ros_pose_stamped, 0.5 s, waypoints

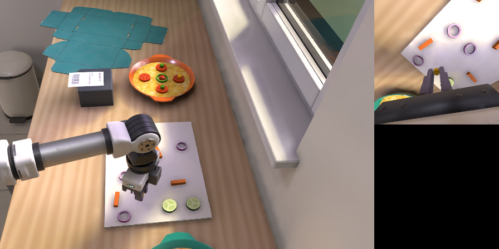R 750 -207 66, -1 0 -100, 32 95 -1, 16. Base. Camera 802 -685 815, 6 70 -71, 100 1 10
pose: {position: {x: 0.7499, y: -0.2071, z: 0.0661}, orientation: {x: -0.162, y: -0.987, z: 0.002, w: 0.003}}
gripper: {position: 0.0155}
base: {forward: 0.0000, left: 0.0000, turn_left: 0.000}

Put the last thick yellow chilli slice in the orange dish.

pose: {position: {x: 0.7348, y: -0.0091, z: 0.0795}, orientation: {x: -0.179, y: -0.984, z: 0.003, w: 0.004}}
gripper: {position: 0.0154}
base: {forward: 0.0001, left: 0.0000, turn_left: 0.000}
